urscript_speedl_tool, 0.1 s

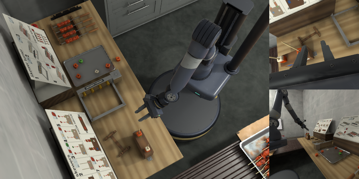R 46 1425 460, -68 68 -28, -38 0 92, 37. Base. Camera 1621, 1 92 39, 100 -2 0

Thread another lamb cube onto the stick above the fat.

speedl(in_tool([0.107, 0.203, 0.087, -0.47, 0.01, 0.41]), a=5)
rq_move(170)
set_base([0.000, 0.000, 0.00])
